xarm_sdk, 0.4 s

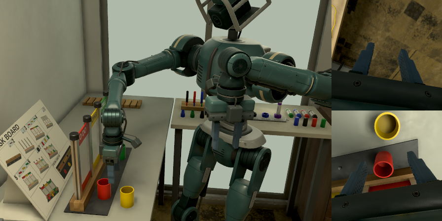R 559 -55 115, 0 0 -100, 74 68 0, 70. L 493 344 369, 0 0 -100, -84 54 0, 44. Base. Camera 1142 797 763, -64 -67 -37, -73 68 3
right.set_servo_cartesian([558.9, -55.1, 114.7, 179.8, 0.0, 132.7])
right.set_gripper_position(543)
left.set_servo_cartesian([493.2, 343.5, 368.8, 180.0, 0.1, -122.5])
left.set_gripper_position(339)
base.move(0.0, 0.0, 0.0)

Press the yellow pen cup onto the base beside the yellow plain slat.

right.set_servo_cartesian([540.2, -13.4, 110.5, 179.8, 0.0, 133.7])
left.set_servo_cartesian([493.1, 343.9, 368.9, 180.0, 0.1, -122.4])
